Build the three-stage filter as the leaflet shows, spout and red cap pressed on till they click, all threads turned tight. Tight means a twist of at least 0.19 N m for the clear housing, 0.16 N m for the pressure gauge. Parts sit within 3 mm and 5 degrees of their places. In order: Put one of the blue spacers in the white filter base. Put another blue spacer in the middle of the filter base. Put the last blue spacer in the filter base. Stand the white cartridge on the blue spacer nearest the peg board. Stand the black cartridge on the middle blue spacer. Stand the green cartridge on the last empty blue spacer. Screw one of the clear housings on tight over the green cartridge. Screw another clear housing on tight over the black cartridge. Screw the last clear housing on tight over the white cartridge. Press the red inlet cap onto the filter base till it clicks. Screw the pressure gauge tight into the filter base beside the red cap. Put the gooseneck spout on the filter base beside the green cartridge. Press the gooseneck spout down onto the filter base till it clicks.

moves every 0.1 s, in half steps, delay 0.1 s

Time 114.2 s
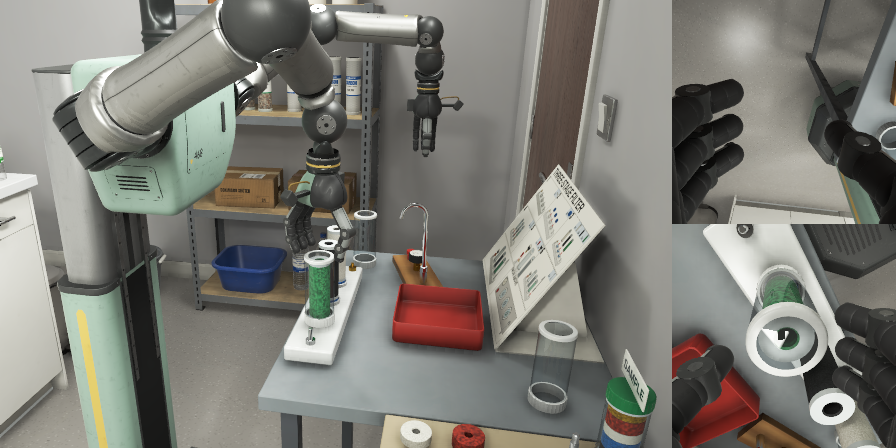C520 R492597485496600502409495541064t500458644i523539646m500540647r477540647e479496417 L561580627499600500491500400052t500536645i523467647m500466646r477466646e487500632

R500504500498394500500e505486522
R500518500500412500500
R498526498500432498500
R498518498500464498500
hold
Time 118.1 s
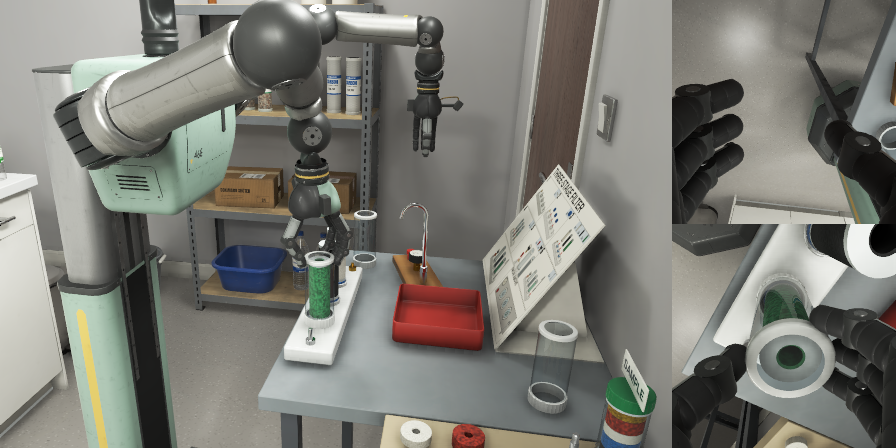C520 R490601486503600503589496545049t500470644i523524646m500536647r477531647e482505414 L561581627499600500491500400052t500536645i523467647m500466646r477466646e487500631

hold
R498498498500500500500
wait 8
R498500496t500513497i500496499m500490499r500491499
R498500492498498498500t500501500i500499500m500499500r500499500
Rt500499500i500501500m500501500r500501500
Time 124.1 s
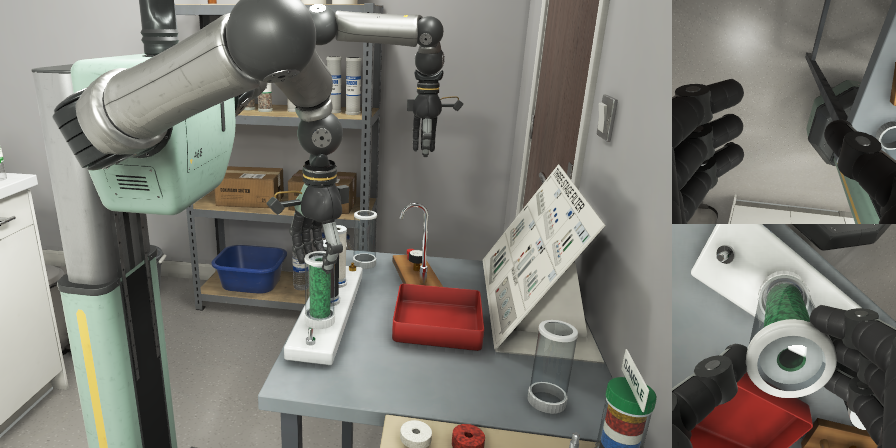C520 R491601484498600504448496586049t500470644i523525645m500537647r477531647e480502414 L561580627500600500491500400052t500536645i523467647m500466646r477466646e487500632

R498498496498508500500
R498498496500510500500
R498498496500508500500
R500498496500506498500
hold
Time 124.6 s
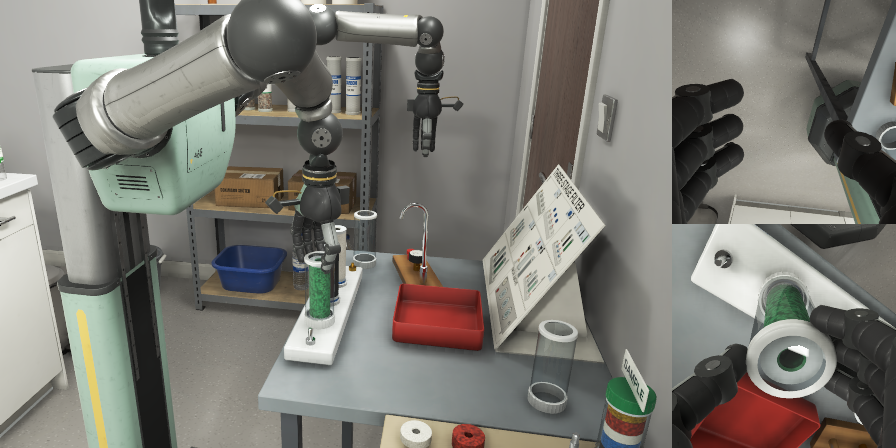C520 R491601484498600504454496589049t500470644i523525645m500537647r477531647e480502414 L561580627499600500491500400052t500536645i523467647m500466646r477466646e487500632

hold
R498500498500500500500
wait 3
R500498496t500521494i500493498m500482497r500486497
Rt500509498i500497499m500492499r500494499
Rt500499500i500501500m500500501r500500501
Rm500501500r500501500
Rt500499500
R500496498t500499500i500501500m500500499r500500499
R500480498t500498500i500502500m500501500r500501500
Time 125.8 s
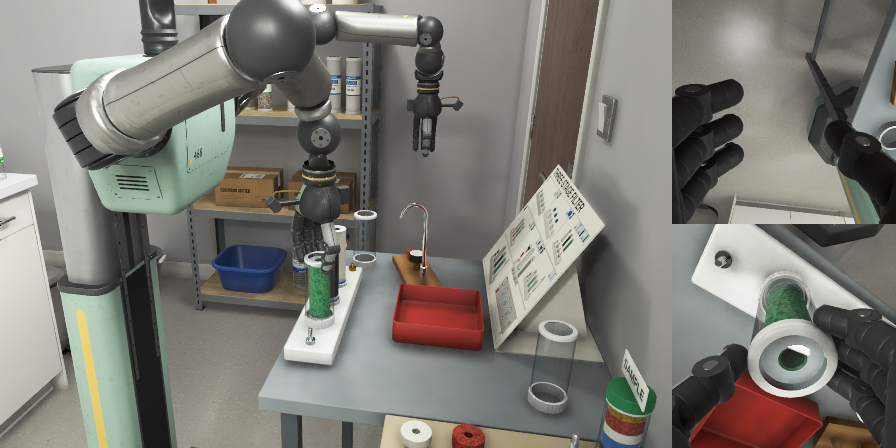C520 R491601484498600504455496589053t500469644i523527646m500540647r477534647e480503413 L561580627500600500491500400052t500536645i523467647m500466646r477466646e487500631

R498462498t500493500i500508500m500505500r500505500
R496452498t500491500i500513500m500507499r500508499
R496454498t500492501m500505500r500505500
R496472498i500506501m500501500r500502500
R496490498m500498500
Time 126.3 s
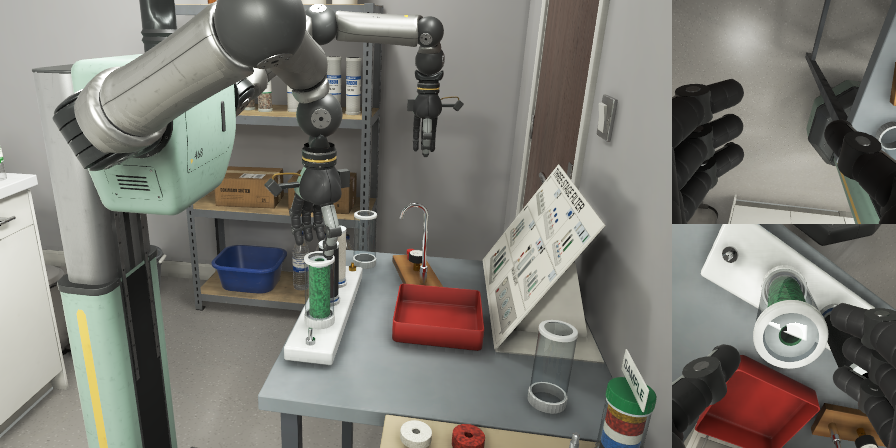C520 R492592484498600504455496589066t500461644i523538646m500546646r477541646e477498412 L561580627499600500491500400052t500536645i523467647m500466646r477466646e487500632

Rm500497500r500499500
Rt500499500m500497500
Rm500497500
R498492498m500497500e502490504 L496490498e506496496
R498480498m500497500e502478504 L496478498e506484496
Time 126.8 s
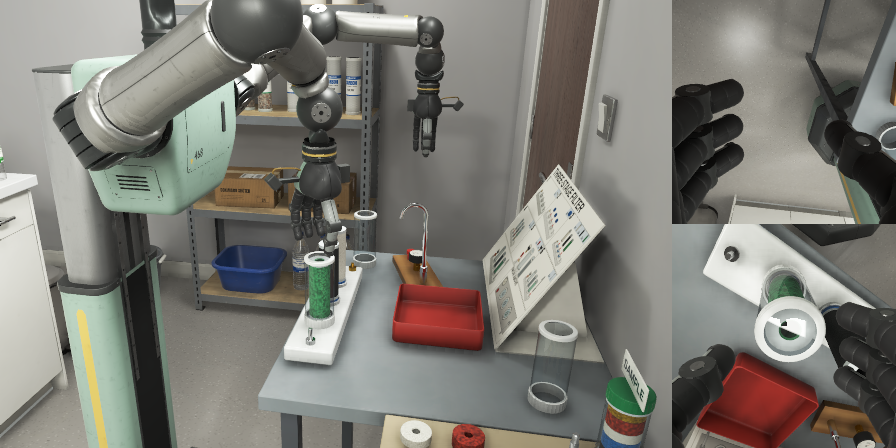C520 R491591484498600504455496589066t500459645i523540647m500543647r477540647e477497412 L561581627499600500491500400052t500536645i523467647m500466646r477466646e487500632

R498468500e502468504 L496466498e506468496
R496458498e502460502 L496456498e506460494
R496448498e500454502 L498446498e506454494
R496444498e498452502 L498442498e506452492
R498452498e500456502 L496450498e506456494
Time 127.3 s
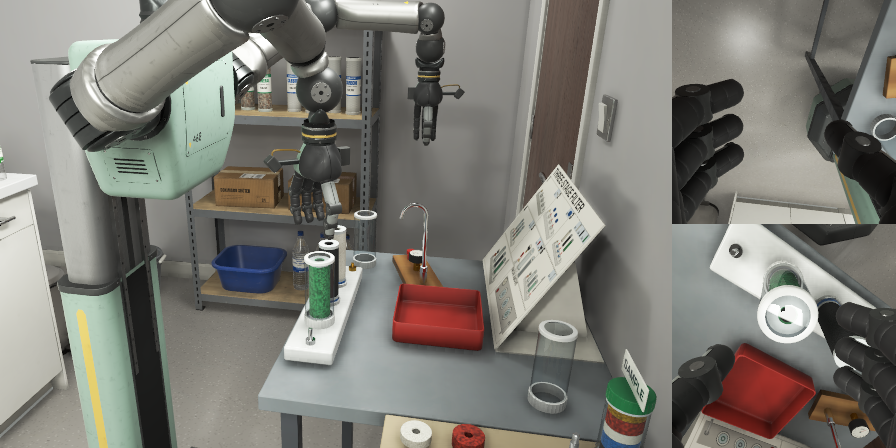C520 R491582484498600503455496589064t500459645i523540647m500540647r477540647e476487412 L561571627500600500491500400052t500536645i523467647m500466646r477466646e487491632

R498458498e502462502 L496458498e506460496
R498458498e504462502 L498458498e506458496
R496456498e502458502 L496454498e506456496
R496454498e502456502 L496452498e506456496
R496454498e502456502 L496452496e506456496
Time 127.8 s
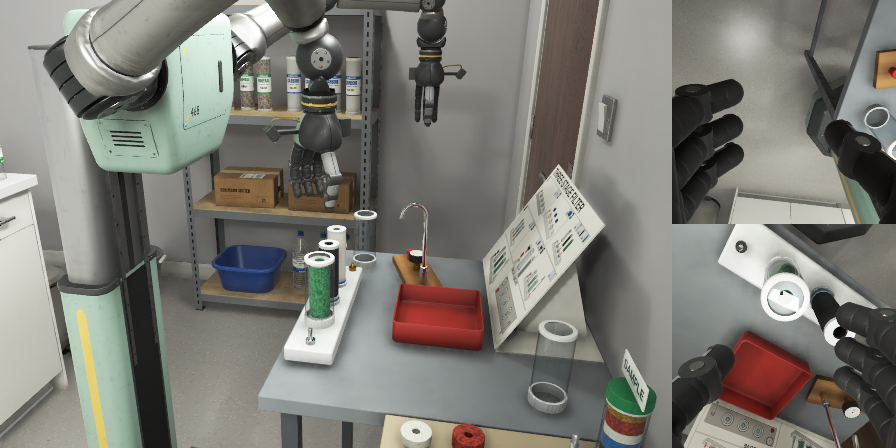C520 R492569484498600503455496589063t500459645i523540647m500540647r477540647e476475412 L561559627499600500491500400052t500536645i523467647m500466646r477466646e487479631

R496454498e502456502 L496452498e506454494
R498454498e502458504 L496454498e506456494
R498458498e502460504 L498456498e506458496
R498464498e504462504 L496462498e506460496
R496472498e508468504 L496472498e506466498
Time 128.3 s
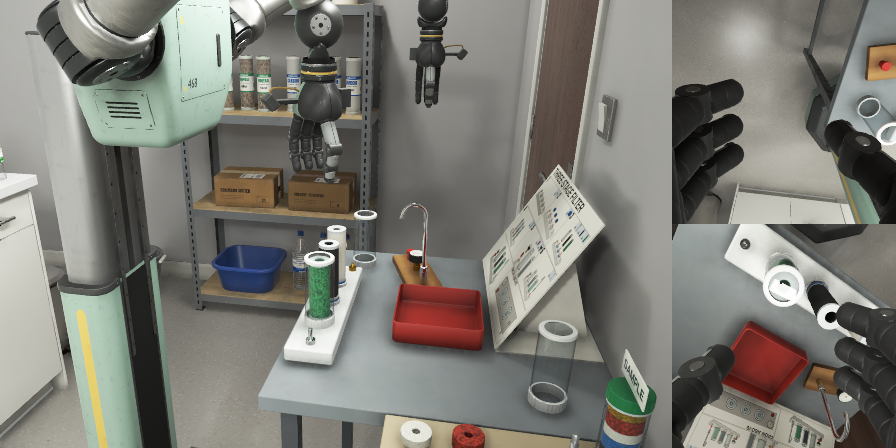C520 R491557484498600503455496589063t500459645i523540647m500540647r477540647e476463412 L561546627500600500491500400052t500536645i523467647m500466646r477466646e487467631

R496484498 L496484498
hold
L498496498
hold
hold
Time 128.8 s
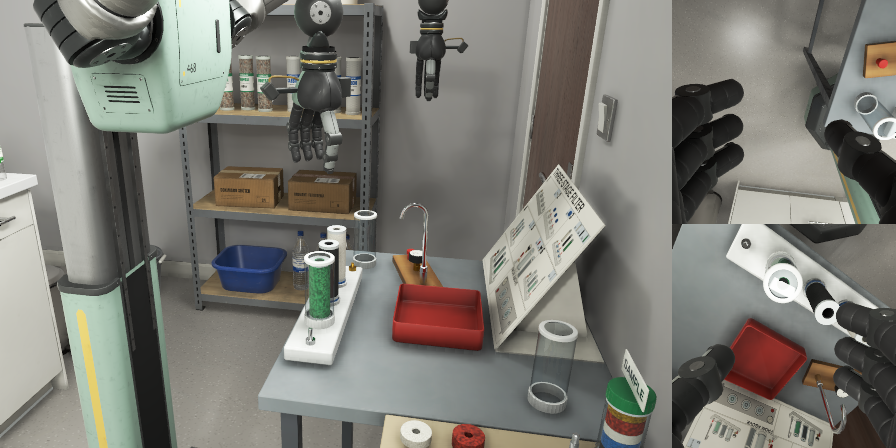C520 R491554484498600504455496589063t500459645i523540647m500540647r477540647e477459412 L561543627499600500491500400052t500536645i523467647m500466646r477466646e487463632

hold
B500500505
B498499516
R498498500 B496498532
B495497546
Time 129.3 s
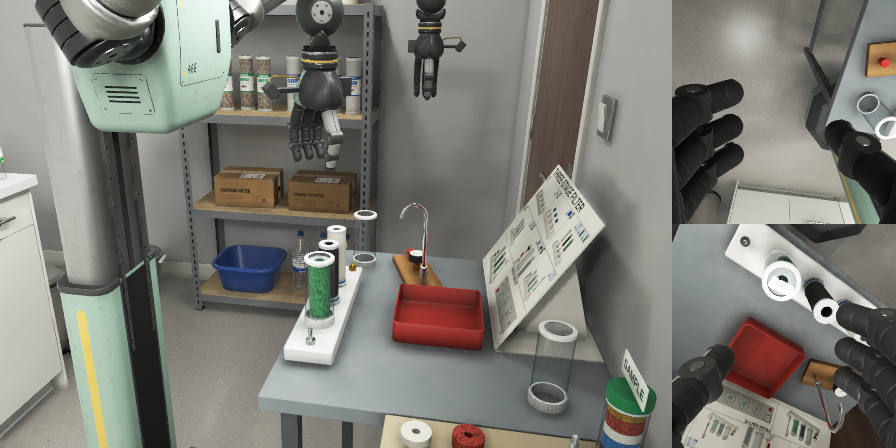C520 R492554486498600504452496587063t500459645i523540647m500540647r477540647e481459416 L557543631499600500494500400052t500536645i523467647m500466646r477466646e481463635

B494496557
B493495565
B493495569
B493495570
B493495566
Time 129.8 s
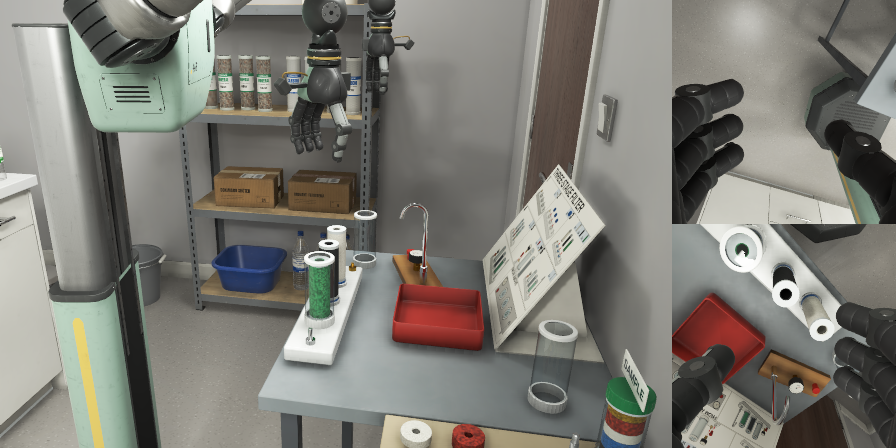C520 R493554504497600503435496576063t500459645i523540647m500540647r477540647e496459430 L526543659499600500514500401052t500536645i523467647m500466646r477466646e454463646

B494496557
B495497547
B497498533
B499499517
hold
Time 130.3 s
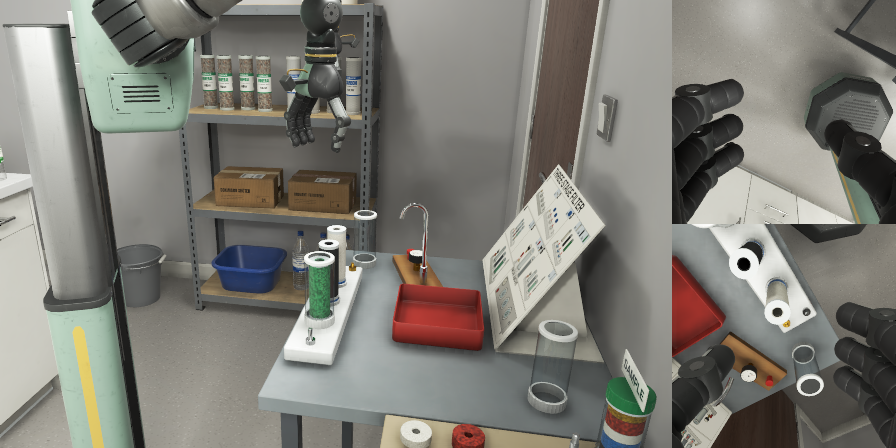C520 R490553520497600502421496561063t500459645i523540647m500540647r477540647e508459449 L492543679500600500534500406052t500536645i523467647m500466646r477466646e423463651

hold
hold
hold
hold
hold
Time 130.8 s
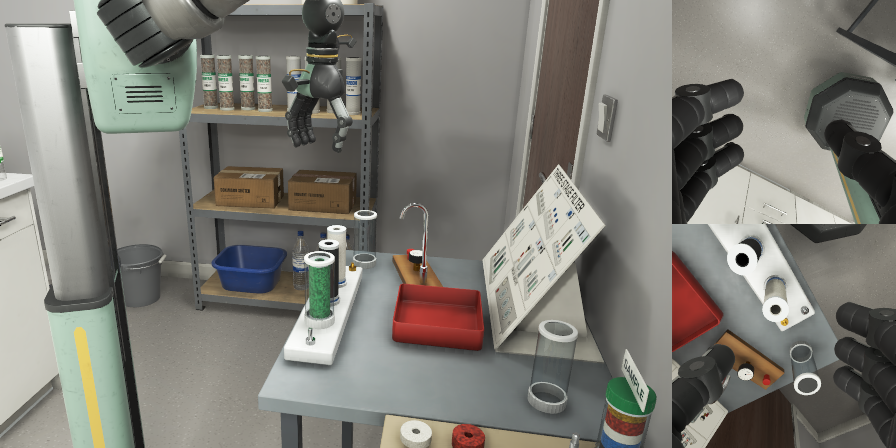C520 R491554520497600502421496561063t500459645i523540647m500540647r477540647e508459449 L492543679499600500535500406052t500536645i523467647m500466646r477466646e423463651

hold
hold
R502500494
R515508481500498500500t500496500i500504500m500504500r500504500
R533516465t500495500i500505500m500505500r500505500
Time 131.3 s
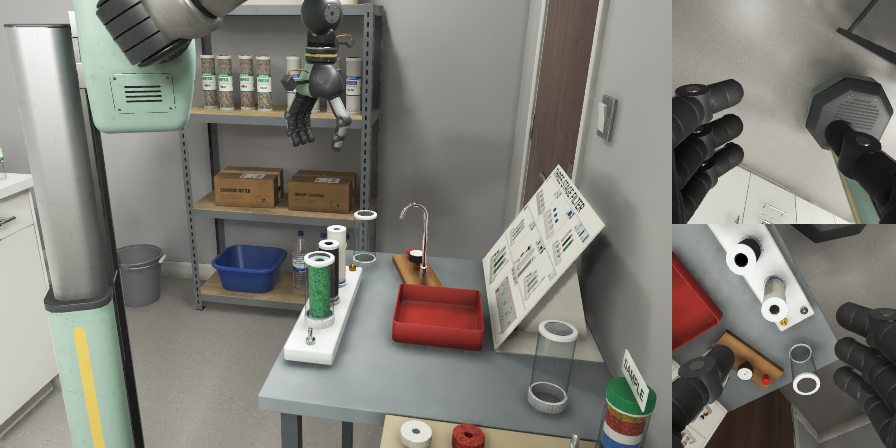C520 R491554520497600502421496561063t500459645i523540647m500540647r477540647e508459449 L492543679499600500535500406052t500536645i523467647m500466646r477466646e423463651

R558528444500496500500t500495500
R578538427500494500500
R587542419500492500500e494534428
R585542419500492500500e490530436
R585542419500492500500e490532444
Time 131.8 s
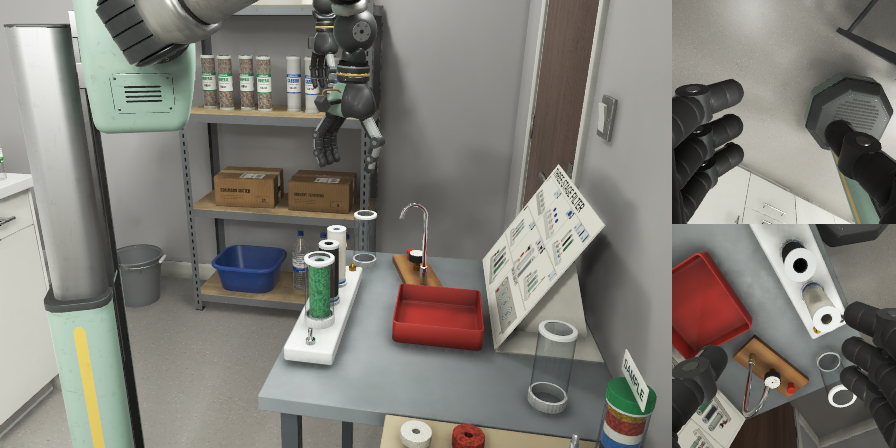C520 R508562505496600502418495557073t500454645i523545647m500545647r477545647e508467433 L492543679499600500535500406052t500536645i523467647m500466646r477466646e423463651

R584542421500494498500e490530452
R586542421500494498500
R588542421498492498500
R587542419498492498500
R587542419500492500500
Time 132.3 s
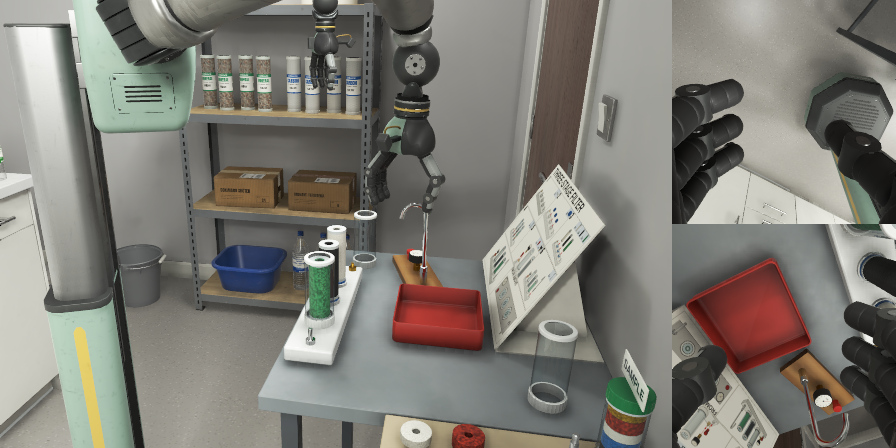C520 R531574484495600502414495551073t500454645i523545647m500545647r477545647e505475420 L492543679499600500535500406052t500536645i523467647m500466646r477466646e423463651

R586544421500492500500e504520498
R588542421500492498500e510530506
R588542421500494498500e514540510
R586542421500494498500e519540519
R586542423500492498500e523544531
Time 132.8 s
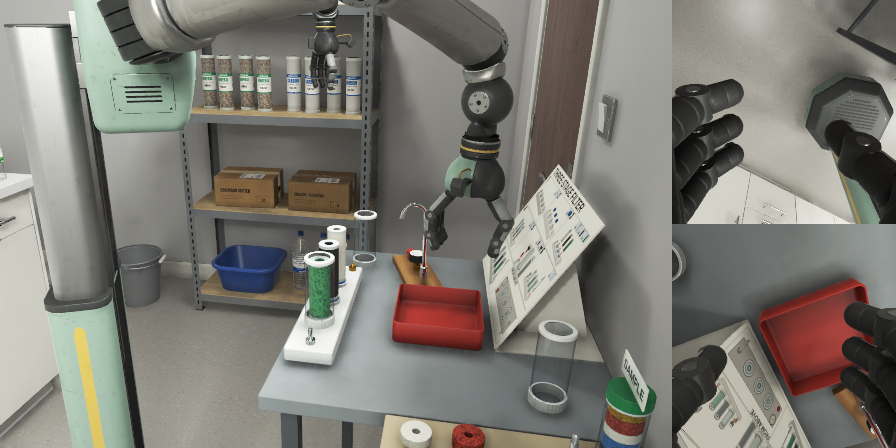C520 R556586462495600502411494545073t500454645i523545647m500545647r477545647e506483418 L492543679499600500535500406052t500536645i523467647m500466646r477466646e423463651

R584542423500492498500e528546547
R578540429500494498500
R572536436498494498500
R562530444498494500500
R549522456e525568591
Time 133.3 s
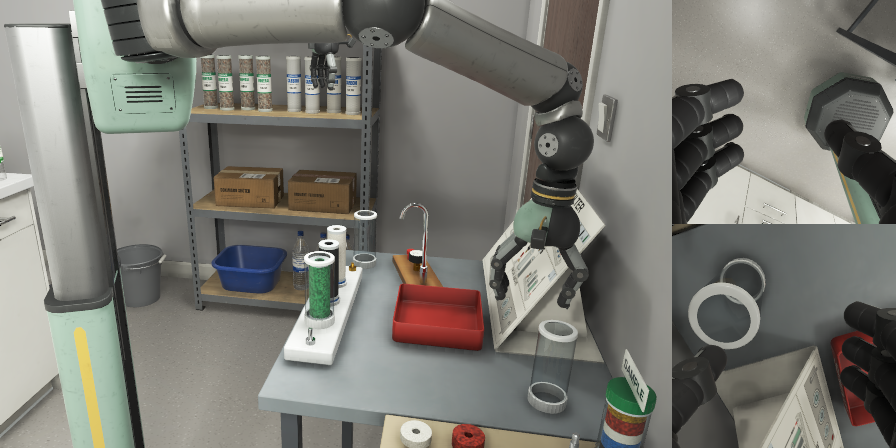C520 R578598441494600501408494539073t500454645i523545647m500545647r477545647e513494430 L492543679499600500535500406052t500536645i523467647m500466646r477466646e423463651

R529510473500498498500e514556568
R510502490e505528534
R498498496e500512514
Re500506508
hold
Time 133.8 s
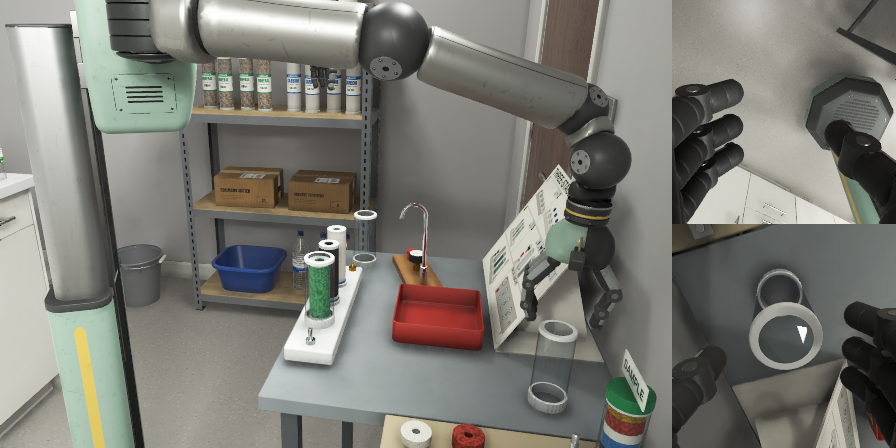C520 R586601435494600501407494537073t500454645i523545647m500545647r477545647e516504443 L492543679499600500535500406052t500536645i523467647m500466646r477466646e423463651

hold
R496502500
R498514504500500498500
R498526504
R496534502
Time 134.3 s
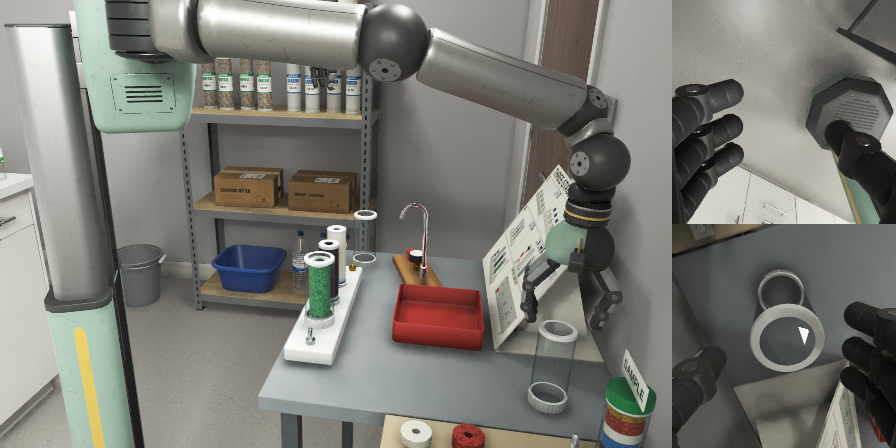C520 R586603436495600501407495537073t500454645i523545647m500545647r477545647e516505443 L492543679499600500535500406052t500536645i523467647m500466646r477466646e423463651

R496532500
R496518500
hold
hold
hold
hold
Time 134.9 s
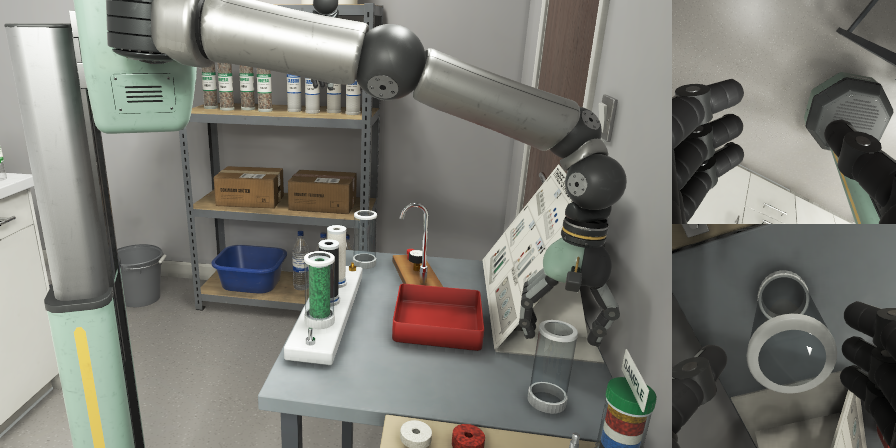C520 R586609436495600501407495537073t500454645i523545647m500545647r477545647e516511446 L492543679499600500535500406052t500536645i523467647m500466646r477466646e423463651

hold
R492498500
R490498500
hold
hold
hold
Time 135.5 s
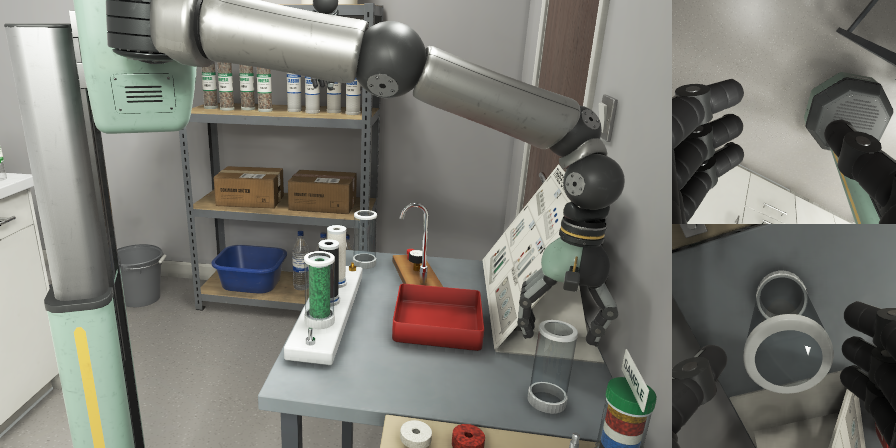C520 R586609436495600501407495537073t500454645i523545647m500545647r477545647e516510445 L492543679499600500535500406052t500536645i523467647m500466646r477466646e423463651

Rt500502500i500499500m500498500r500498500
Rt500505500i500495500m500495500r500495500
Rt500509500i500492500m500492500r500492500
Rt500511500i500489500m500490500r500490500
Rt500512500i500489500m500489500r500489500
Rt500512500i500488500m500488500r500488500
Rt500504499i500498499m500498499r500498499
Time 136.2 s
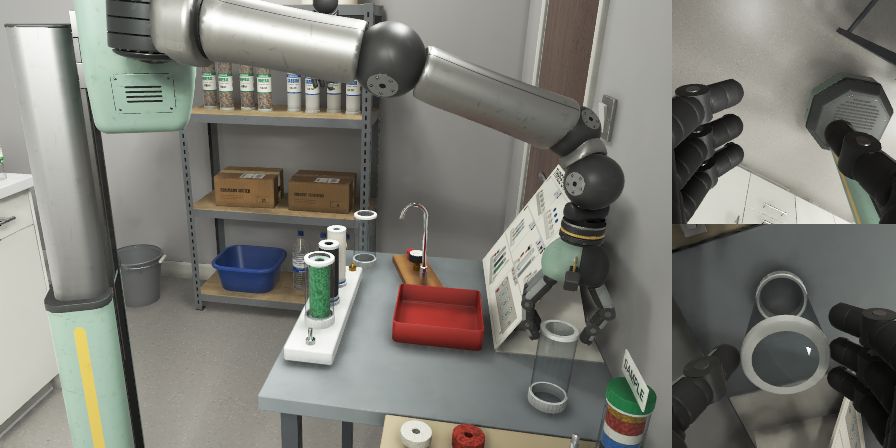C520 R586609436495600501407495537053t500464645i523534647m500535647r477534647e516510445 L492543679499600500535500406052t500536645i523467647m500466646r477466646e423463651

Rt500513496i500496498m500492498r500496498
Rt500522493i500493498m500486497r500493498
Rt500524492i500491498m500483496r500490498
R494494500t500525492i500489498m500478495r500486497
R494480500t500525492m500477495 L496498498
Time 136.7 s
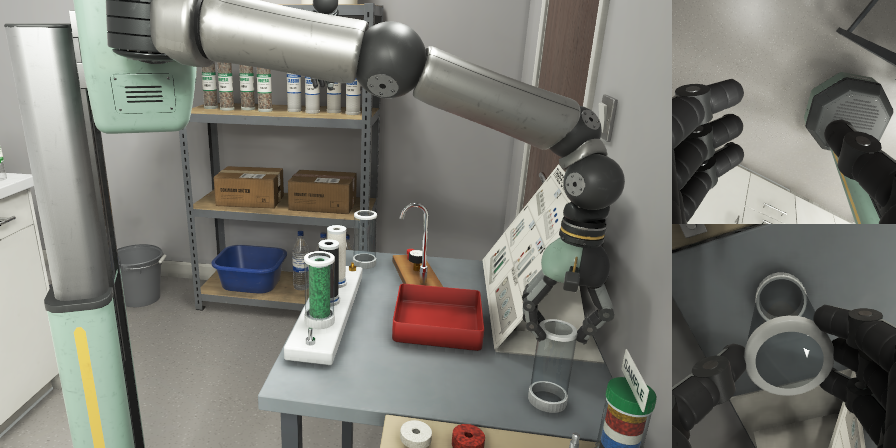C520 R586609436495600501407495537049t500469644i523526645m500536647r477529646e516510445 L492543679499600500535500406052t500536645i523467647m500466646r477466646e423463651

R494464498i500491498
R494456498i500492498
R492460498502500500500
R494474498
hold
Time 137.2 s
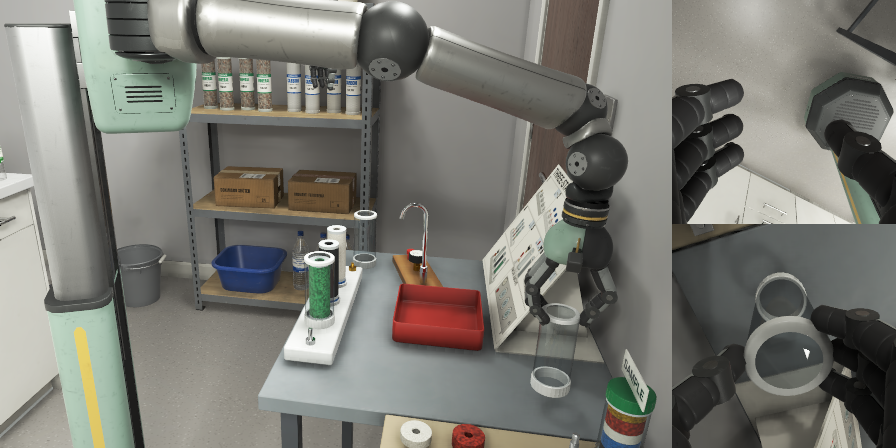C520 R586601436495600501407495537049t500469644i523525645m500536647r477529646e516504441 L492543679499600500535500406052t500536645i523467647m500466646r477466646e423463651

hold
hold
hold
R474490513500480500500
R453480530500456500500
